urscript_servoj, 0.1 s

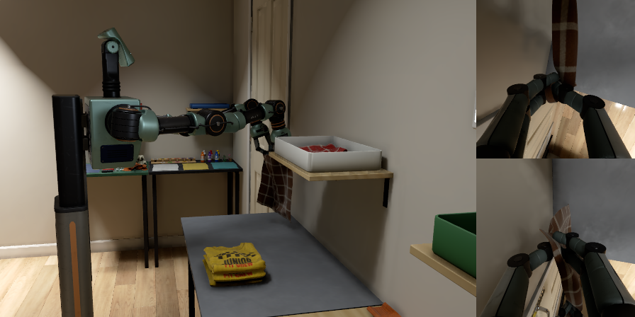R joints 83 -14 20 -4 -87 -159, 760 -82 1081, 28 3 -96, -95 14 -28, 0, tips 0 -2 145, 12 4 146, -12 3 147. L joints 75 -9 35 9 -92 6, 758 93 1080, 28 -24 -93, -96 2 -29, 0, tips 0 0 143, 12 -4 147, -12 -4 147. Torso joints 723. Base. Camera -120 -1654 1413, 38 91 -18, 92 -38 1
servoj([1.4513, -0.2397, 0.3487, -0.0666, -1.5120, -2.7791]) # right
rq_move(255) # right
set_thumb([0.000, -0.002, 0.145]) # right
set_index([0.012, 0.004, 0.146]) # right
set_middle([-0.012, 0.003, 0.147]) # right
servoj([1.3099, -0.1500, 0.6136, 0.1608, -1.6049, 0.1103]) # left
rq_move(255) # left
set_thumb([0.000, 0.000, 0.143]) # left
set_index([0.012, -0.004, 0.147]) # left
set_middle([-0.012, -0.004, 0.147]) # left
set_torso([0.723])
set_base([0.000, 0.000, 0.0000])

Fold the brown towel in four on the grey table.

servoj([1.4540, -0.2397, 0.3420, -0.0663, -1.5082, -2.7789]) # right
set_thumb([0.000, 0.023, 0.129]) # right
set_index([0.012, -0.015, 0.136]) # right
set_middle([-0.012, -0.019, 0.135]) # right
servoj([1.3118, -0.1502, 0.6084, 0.1608, -1.6019, 0.1089]) # left
set_thumb([0.000, -0.021, 0.129]) # left
set_index([0.012, 0.016, 0.136]) # left
set_middle([-0.012, 0.017, 0.135]) # left
